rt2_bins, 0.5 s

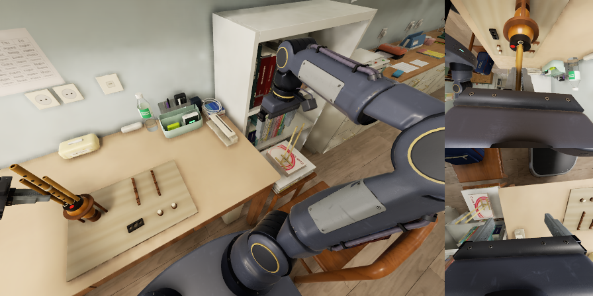R 318 -386 1102, 0 0 -100, 0 100 0, 110. L 508 330 987, 1 -74 -67, 100 1 0, 10. Base. Camera 40 -37 1480, 57 -32 -76, -49 -87 0

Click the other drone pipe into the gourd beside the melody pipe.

0 128 128 128 128 128 128 0 127 128 120 128 128 128 254 128 128 128
